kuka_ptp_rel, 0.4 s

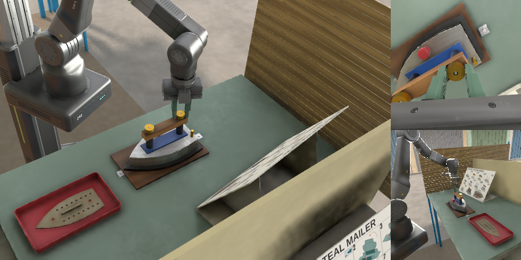R joints -3 33 84 0 63 -126, 553 -36 146, 0 0 -100, 78 63 0, 27. Torso joints 460. Base. Camera 1009 -903 1036, -30 65 -70, 87 48 7

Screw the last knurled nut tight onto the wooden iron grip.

PTP_REL {A1 -0.01, A2 0.07, A3 -0.04, A4 0.07, A5 -0.07, A6 47.67}
GRIP(0.1)
